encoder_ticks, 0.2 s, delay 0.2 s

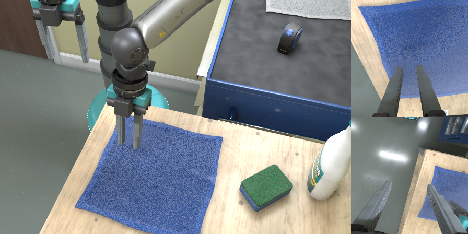R joints 103 6 -94 85 -81 87 -109, 406 80 1083, 9 1 -100, -13 99 0, 65. L joints 103 47 -122 90 89 -56 41, 504 242 959, 25 -1 -97, 4 100 0, 24. Torso joints 303. Camera 905 451 1630, -58 -15 -80, -27 96 1
3224,2112,978,3014,1121,3040,812,65,3220,2587,655,3073,3063,1411,2513,24,303

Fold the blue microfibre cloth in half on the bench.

3162,2080,910,3103,901,2856,752,43,3255,2779,653,3142,3050,1382,2398,24,303
